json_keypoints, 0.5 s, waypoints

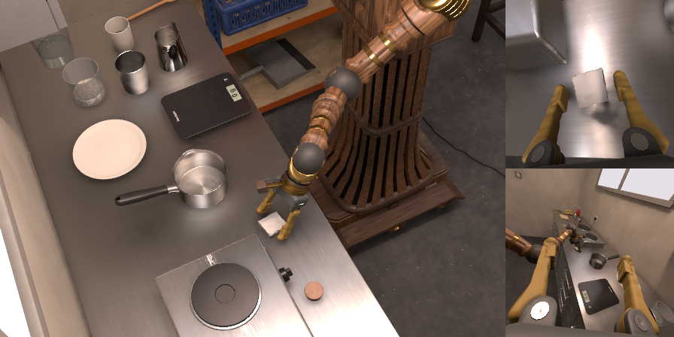R 373 -73 374, 42 90 -7, 91 -42 7, 100. L 603 436 23, 50 7 -86, 13 -99 0, 75. Camera 899 1202 1444, -18 -54 -82, -90 42 -7
{"right": {"points": [322.7, -181.6, 382.5, 318.7, -48.1, 369.5, 427.5, -98.0, 378.4]}, "left": {"points": [542.9, 428.0, 125.8, 609.7, 389.1, 22.4, 597.1, 483.5, 22.7]}}

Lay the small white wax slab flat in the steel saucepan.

{"right": {"points": [322.6, -181.4, 381.9, 318.6, -47.9, 369.0, 427.4, -97.7, 377.9]}, "left": {"points": [542.7, 427.3, 125.5, 607.6, 405.1, 22.3, 599.3, 466.9, 22.6]}}
